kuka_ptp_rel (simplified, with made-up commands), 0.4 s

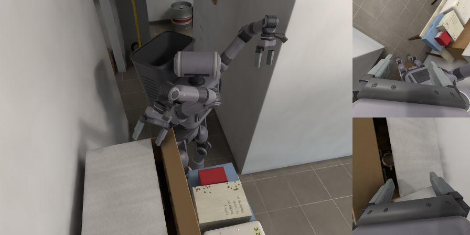R joints 132 -13 53 91 47 80 -74, 178 -564 1440, -7 -70 -72, -53 -58 62, 94. L joints 155 36 -106 75 -36 103 31, 360 182 1423, 17 -34 -92, -34 -90 27, 94. Torso joints 430. Camera 631 -951 2182, -42 54 -73, 81 58 -4

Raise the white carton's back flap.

R: PTP_REL {A1 -1.13, A2 0.87, A3 1.27, A4 5.08, A5 1.83, A6 -4.83, A7 -2.69}
